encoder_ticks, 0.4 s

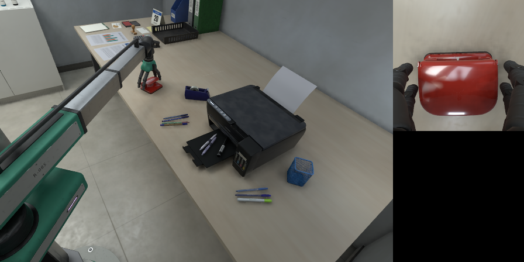R joints -88 259 259 0 -90 21, 89 997 37, -1 0 -100, 40 92 0, 126, tips 18 -74 147, 18 74 147, -18 74 147, -18 -74 147. Torso joints 703. Camera 543 -143 816, -8 71 -70, 98 19 9
1050,259,259,2052,1025,2289,126,18,-74,147,18,74,147,-18,74,147,-18,-74,147,703

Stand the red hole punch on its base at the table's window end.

1050,259,259,2052,1025,2289,119,18,-65,147,18,65,147,-18,65,147,-18,-65,147,703
